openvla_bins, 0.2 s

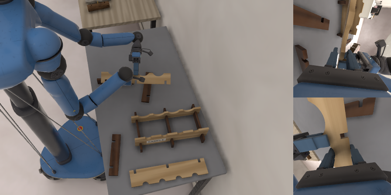R -111 -111 1536, -1 5 100, -3 100 -5, 49. L -65 -145 1546, -3 100 -6, 1 -6 -100, 30. Base. Camera 1383, 2 -54 -84

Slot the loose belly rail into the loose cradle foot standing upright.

128 128 128 128 128 128 100 128 129 128 129 128 128 80 128 128 128
